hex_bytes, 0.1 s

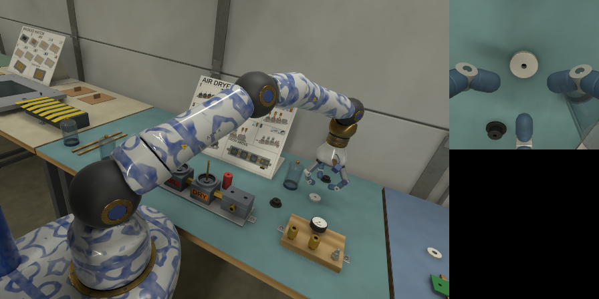R 372 447 652, 0 100 1, -73 0 69, 48, tips 0 -33 133, 28 16 133, -27 16 132. Base. Camera 510, 6 48 87, 99 -13 0

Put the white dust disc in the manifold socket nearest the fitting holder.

8087F488D800800800A74800800800800800800800800800800800800
